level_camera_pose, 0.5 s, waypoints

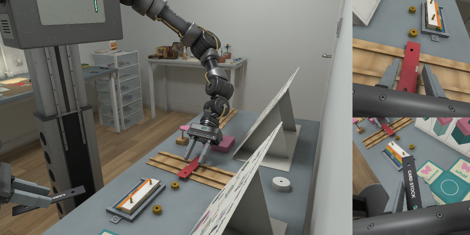R -286 344 446, 68 62 39, 50 0 -87, 27. L 45 449 765, -44 60 -67, -83 0 55, 44. Base. Camera 487, -1 37 93, 100 3 0
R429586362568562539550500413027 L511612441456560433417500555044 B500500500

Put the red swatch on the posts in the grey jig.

R429586362569562538549500413022 L511615441456560433417500555044 B500500501
